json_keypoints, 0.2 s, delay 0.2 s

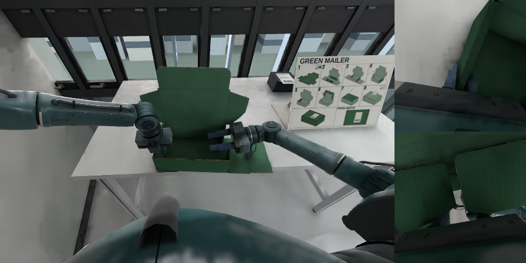R 463 -130 76, 10 98 -17, -99 10 -1, 46. L 485 61 29, 17 -4 -99, -9 -100 2, 16. Base. Head -10 46. Camera 107 -14 514, 68 -12 -72, -17 -99 0
{"right": {"points": [451.1, -247.4, 96.1, 496.4, -133.2, 75.7, 430.3, -126.4, 75.4]}, "left": {"points": [465.1, 65.9, 147.3, 483.3, 43.5, 29.4, 486.7, 79.5, 28.7]}, "base": [0.0, 0.0, 0.000], "head": [-0.171, 0.807]}

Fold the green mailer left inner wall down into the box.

{"right": {"points": [451.0, -248.3, 89.5, 496.6, -134.1, 69.3, 430.0, -127.0, 69.8]}, "left": {"points": [466.3, 68.0, 144.4, 484.3, 53.7, 25.9, 486.4, 79.3, 26.0]}, "base": [0.1, 0.0, 0.000]}
